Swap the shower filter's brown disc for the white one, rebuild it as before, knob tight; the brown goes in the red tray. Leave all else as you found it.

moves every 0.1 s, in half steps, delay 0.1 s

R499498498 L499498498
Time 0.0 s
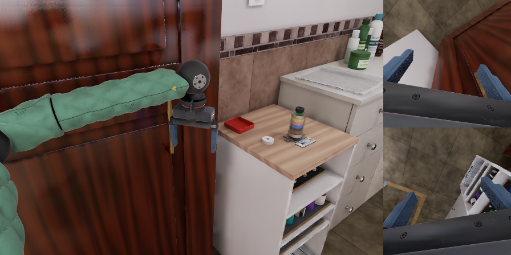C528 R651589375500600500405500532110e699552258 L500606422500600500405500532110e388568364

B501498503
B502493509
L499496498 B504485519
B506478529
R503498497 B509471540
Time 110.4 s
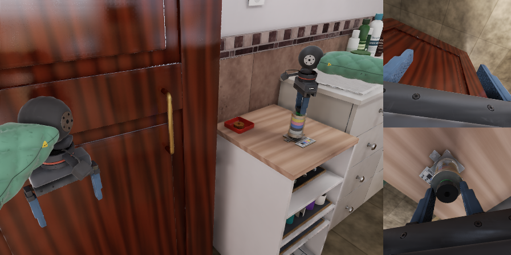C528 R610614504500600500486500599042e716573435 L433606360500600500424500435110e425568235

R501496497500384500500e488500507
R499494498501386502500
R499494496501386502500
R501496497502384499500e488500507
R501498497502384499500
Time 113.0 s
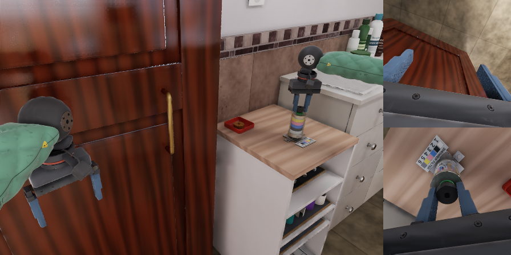C528 R610614504499600500402499519032e716574436 L433606360500600500424500435110e425568235

R501496497499618498500
R502496499499616498500
R504496499497616499500e489492504
R503496497497618499500
R503496497497618499500
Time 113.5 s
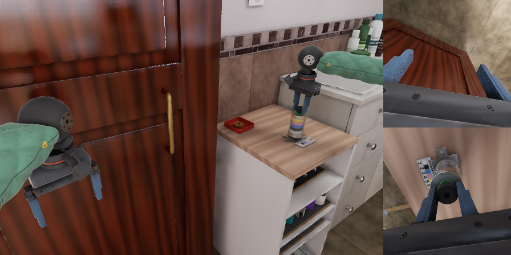C528 R610614504499600500464499593032e716573435 L433606360500600500424500435110e425568235

R503496497497616499500e487490505
R503496497497616499500
R503496497497616499500
R503496497497616499500e485490506
R503496497498616501500
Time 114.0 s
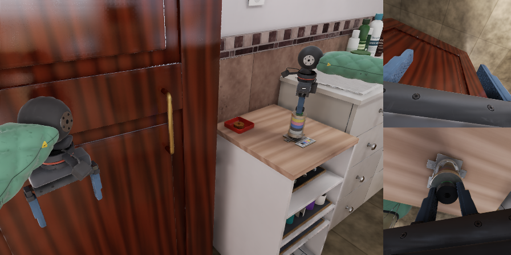C528 R610614504500600501560499580032e716572435 L433606360500600500424500435110e425568235

R503496497498618501500
R503496497496616501500e487490505
R503496497496616501500
R500496496498616501500
R500496496498618501500e489490504
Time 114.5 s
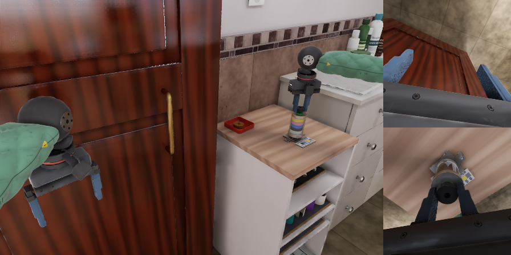C528 R610614504500600500600500501032e716571435 L433606360500600500424500435110e425568235

R500496496498616501500
R501496497498614501500
R501496497498618501500e489494504
R501496497500614500500
R501496497500616500500e488486503
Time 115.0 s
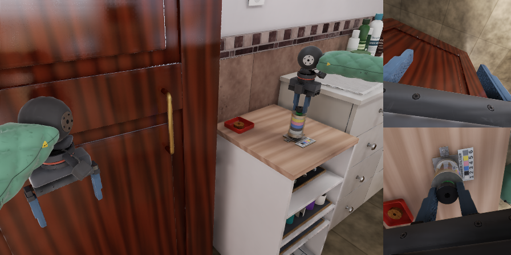C528 R610615504500600500554500416032e716570435 L433606360500600500424500435110e425568235

R501496497500602500500
R501496497500590500500
R501496497500558500500
hold
hold
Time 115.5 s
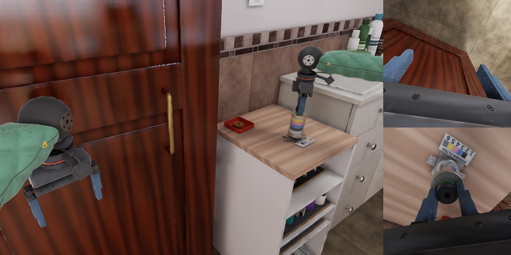C528 R610615504500600500473500404032e716569435 L433606360500600500424500435110e425568235

R501496497500500500500
hold
R501496497500500500510
hold
hold
hold
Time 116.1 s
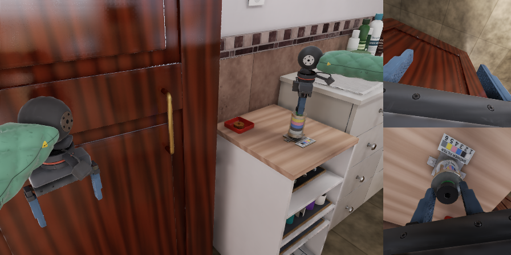C528 R610615504500600500472500404042e716569435 L433606360500600500424500435110e425568235

R499496496500496500500
R499496496500474500500
R499496496500442500500e489492504
R501496497501414502500
R501494497501396502500
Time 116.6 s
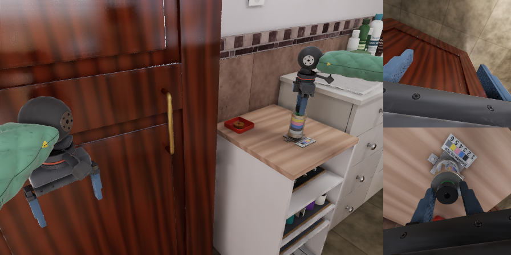C528 R610614504500600500507500400042e716569435 L433606360500600500424500435110e425568235

R501496497500390500500
R499496498502388499500e486498508
R499496496502386499500
R499494496501384502500
R501496497500384500500e488502507
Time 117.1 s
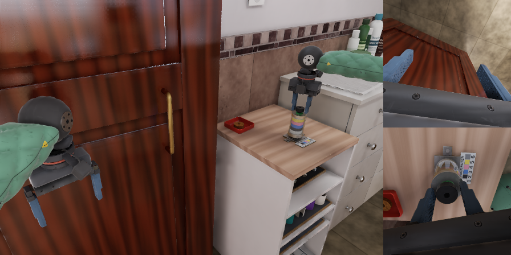C528 R610614504500600500588500452042e716571435 L433606360500600500424500435110e425568235

R502496499502386499500
R501496497503384501500
R499496496501384502500e488500507
R500496496500386500500
R499494496502386499500
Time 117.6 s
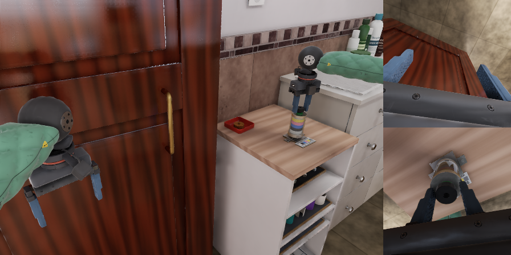C528 R610614504500600500587500550042e716572435 L433606360500600500424500435110e425568235

R501498497500386500500e488500507
R499498498500386500500
R499494498501384502500
R501496497501386502500e490502506
R501496497500386500500
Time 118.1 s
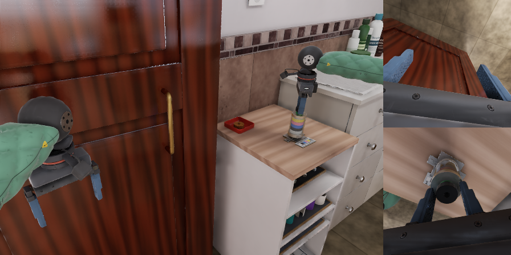C528 R610615504500600500505500600042e716573435 L433606360500600500424500435110e425568235

R499496496502384499500
R499496496503384501500e488500507
R501496497501384502500
R501494497500384500500
R499496496500386500500e488500507
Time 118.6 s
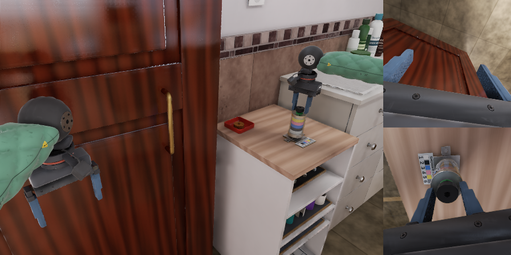C528 R610614504500600500424500564042e716574436 L433606360500600500424500435110e425568235

R499496496500386500500
R499496498500384500500
R501498497502384499500e488500507
R501496497503386501500
R501494497501398502500
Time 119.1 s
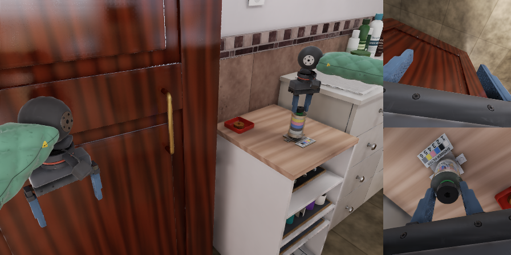C528 R610615504500600500405500469042e716575436 L433606360500600500424500435110e425568235

R501496497500412500500e486498508
R499496498500444500500
R499496496502476499500
hold
R501496497500500500500
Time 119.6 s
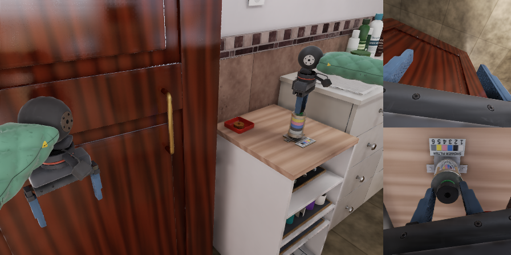C528 R610615504500600500434500425042e716575436 L433606360500600500424500435110e425568235

hold
R501496497500500500484
hold
R499496496
hold
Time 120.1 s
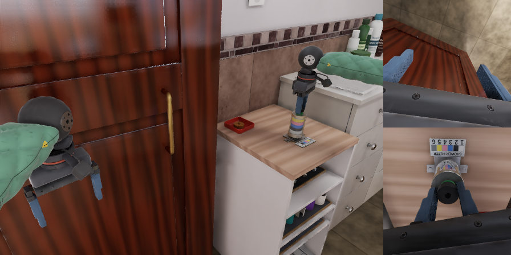C528 R610615504500600500434500425031e716575436 L433606360500600500424500435110e425568235

R499496498500502500500
R501496497500526500500
R501496497500558500495
R501496497500586500500
R501496497499606498500e487490505
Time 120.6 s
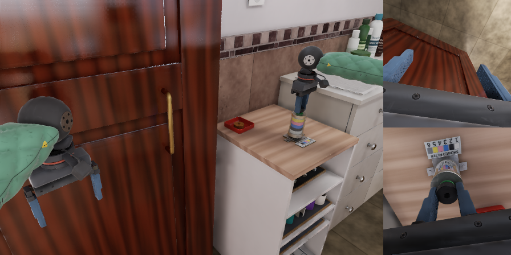C528 R610615504499600500412500452030e716576436 L433606360500600500424500435110e425568235

R501496497499612498500
R502496499499616498500
R502496499497616499500e485490506
R502496499497616499500
R502496499499618498500
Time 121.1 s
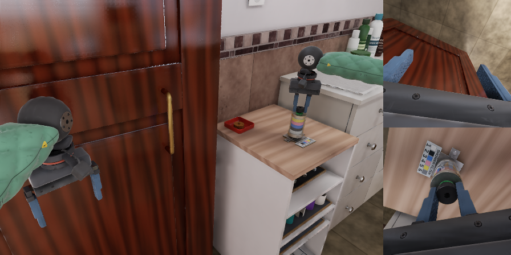C528 R610615504499600500408499539030e716575436 L433606360500600500424500435110e425568235

R502496499499616498500e489490504
R502496499497616499500
R504496499497616499500
R503496497497616499500e487492505
R503496497497616499500
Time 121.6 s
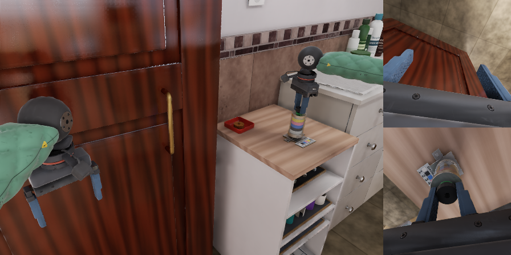C528 R610615504500600501494499600030e716573436 L433606360500600500424500435110e425568235

R503496497497618499500
R503496497498616501500e487490505
R503496497498618501500
R503496497498616501500
R503496497498616501500e489490504
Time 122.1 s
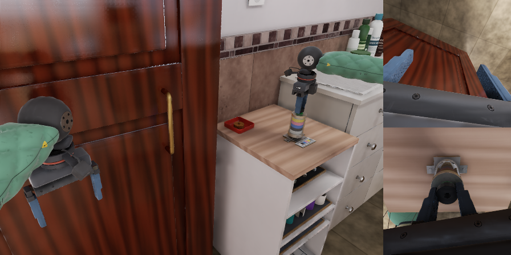C528 R610615504500600501582499557030e716572435 L433606360500600500424500435110e425568235

R502496495498616501500
R502496495498616501500
R500496496498614501500e487492505
R500496496499614503500
R500496496499614503500
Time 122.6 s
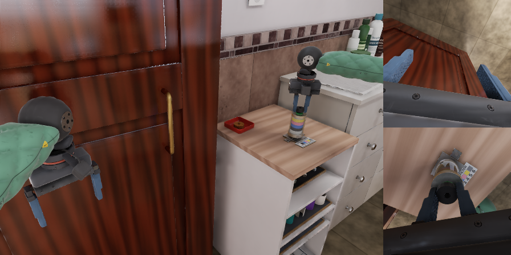C528 R610615504501600501592500461030e716570435 L433606360500600500424500435110e425568235

R500496496499616503500e489492504
R500496496499616503500
R500496496498614501500
R500496496498612501500e489492504
R500496496498604501500
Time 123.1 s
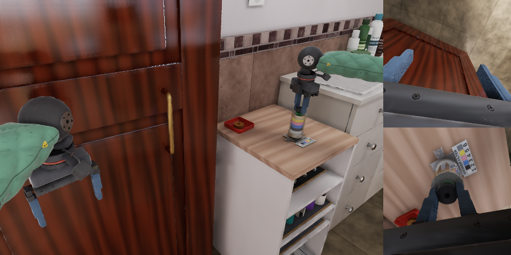C528 R610615504500600500525500403030e716570435 L433606360500600500424500435110e425568235

R501496497498590501500
R501496497498558501500e487492505
R499496498500526500500
hold
hold
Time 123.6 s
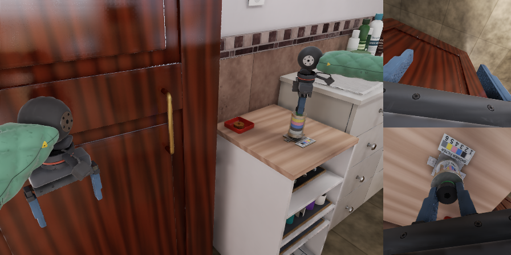C528 R610615504500600500472500404030e716568435 L433606360500600500424500435110e425568235

R499496498501500502512
hold
hold
hold
R500494496500498500500
R500494496500474500500
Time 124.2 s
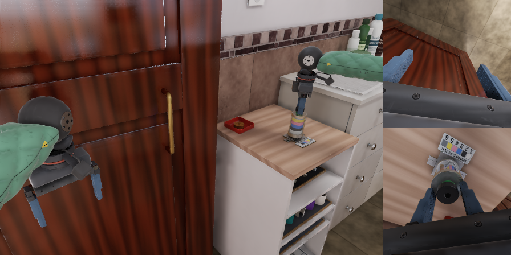C528 R610615504500600500472500404042e716569434 L433606360500600500424500435110e425568235

R500496496500442500500
R501498497500414500500e486498508
R499498498500396500500
R499494498500388500500
R500496496500384500500e488502507
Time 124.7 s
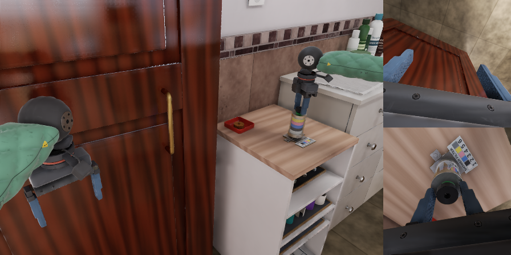C528 R610615504500600500525500403042e716569435 L433606360500600500424500435110e425568235

R501496497501386502500
R499496498503386501500
R499496498503384501500e488498507
R499496496502384499500
R500494496500384500500
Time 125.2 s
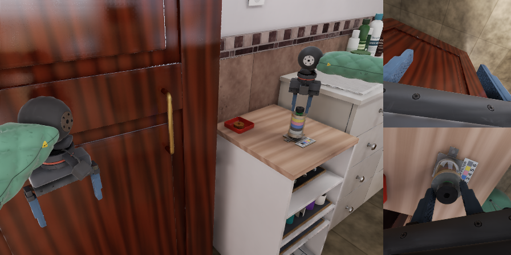C528 R610615504500600500598500480042e716571435 L433606360500600500424500435110e425568235

R501496497500386500500
R502496499501386502500e488500507
R501496497501386502500
R500494496502386499500
R499496496502386499500e488500507
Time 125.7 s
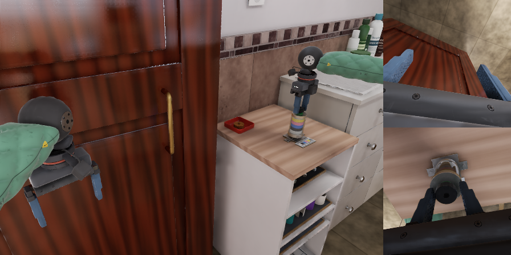C528 R610615504499600500568501573042e716573435 L433606360500600500424500435110e425568235

R499496496500386500500
R499496498500384500500
R501498497501384502500e488500507
R499498498501384502500
R499494496501382502500
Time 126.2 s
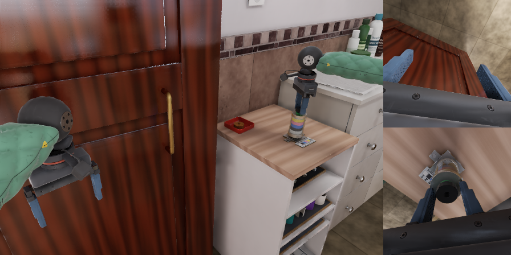C528 R610615504500600500474500597042e716573435 L433606360500600500424500435110e425568235

R500496496502386499500e488500507
R501496497502386499500
R499494498500384500500
R499496498500384500500e486500508
R499498498500384500500
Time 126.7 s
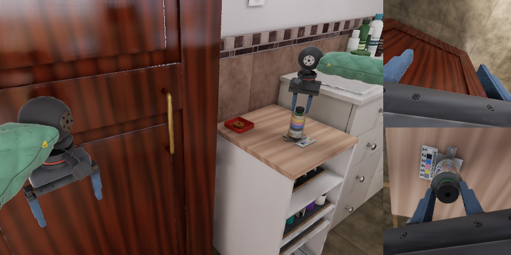C528 R610615504500600500408500539042e716574436 L433606360500600500424500435110e425568235

R500496496500386500500
R500496496500388500500e488500507
R501494497503398501500
R501494497503410501500
R501496497500442500500
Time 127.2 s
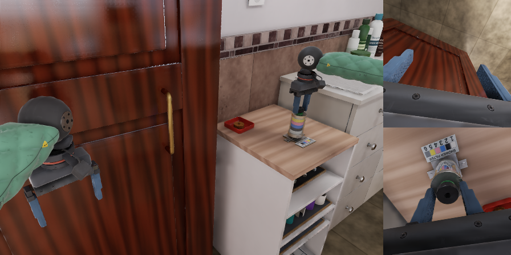C528 R610615504500600500421500438042e716576436 L433606360500600500424500435110e425568235

hold
R499496498500496500500
hold
R499496496500500500484
hold
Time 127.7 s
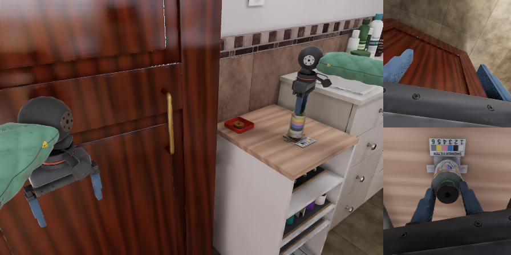C528 R610615504500600500434499425042e716576436 L433606360500600500424500435110e425568235

hold
R501496497
R501496497502502499500
R501496497500526500492e489490504
R501496497500556500500
R501496497500586500500
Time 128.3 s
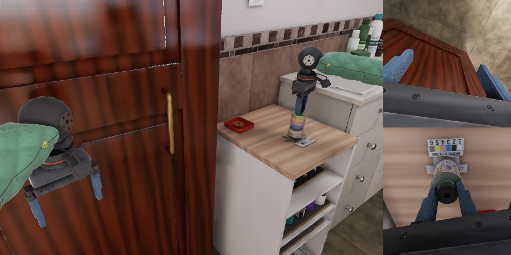C528 R610615504500600500422500438032e716575436 L433606360500600500424500435110e425568235

R501496497500606500500
R501496497499614498500e487490505
R501496497499614498500
R501496497499616498500
R501496497499616498500e487490505
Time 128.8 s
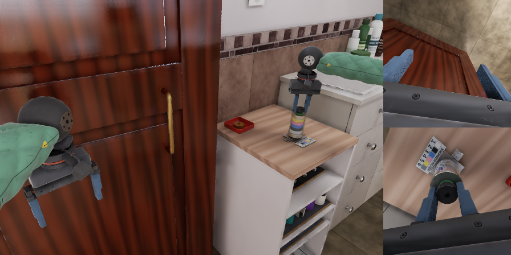C528 R610615504500600500402499520032e716575436 L433606360500600500424500435110e425568235

R501496497497614499500
R501496497497616499500
R501496497497614499500e487490505
R501496497497614499500
R501496497497614499500
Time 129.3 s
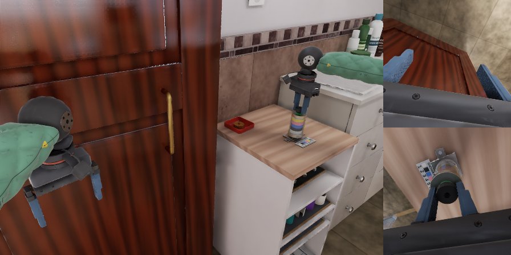C528 R610615504499600500465499594032e716574436 L433606360500600500424500435110e425568235

R503496497497614499500e487490505
R503496497497616499500
R503496497497614499500
R501496497498614501500e487490505
R501496497498616501500
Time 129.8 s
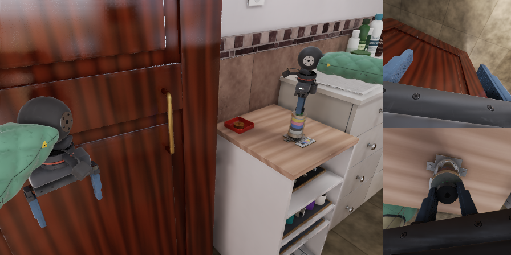C528 R610615504500600501569499573032e716572435 L433606360500600500424500435110e425568235

R501496497496614501500
R501496497496614501500e489492504
R501496497498614501500
R500496496498614501500
R500496496498614501500e489492504
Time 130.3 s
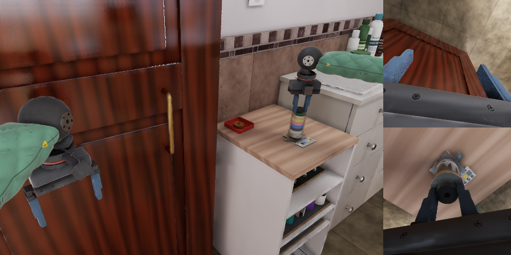C528 R610615504500600500598500481032e716571435 L433606360500600500424500435110e425568235

R500496496498616501500
R501496497500616500500
R501496497500616500500e487492505
R501496497500616500500
R501496497500616500500e488484503
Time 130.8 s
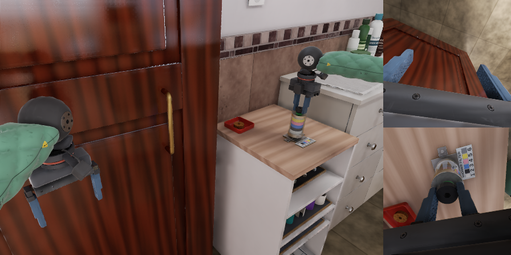C528 R610615504500600500537500407032e716570435 L433606360500600500424500435110e425568235

R501496497500608500500
R499496496500592500500
R499496496500560500500
hold
hold
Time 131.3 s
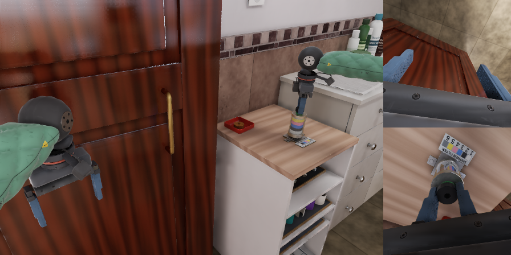C528 R610615504500600500474500403030e716569434 L433606360500600500424500435110e425568235

hold
R499496498500504500530
hold
hold
hold
hold
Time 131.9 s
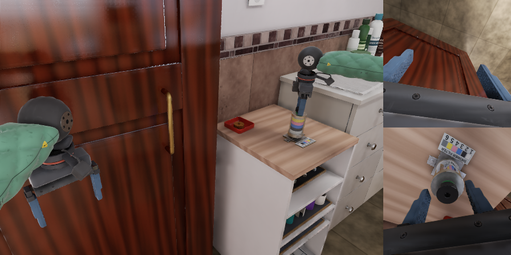C528 R610615504500600500473500404060e716569435 L433606360500600500424500435110e425568235

hold
R500490496
R500474496
R499450498
R499420498e476468505
R499406496e474462504
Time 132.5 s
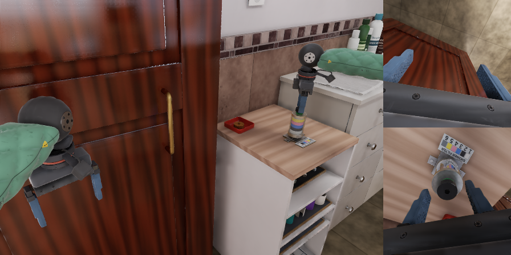C528 R610609504500600500472500404060e715566434 L433606360500600500424500435110e425568235

R499416496e475466503
R500448496
R501476497
hold
hold
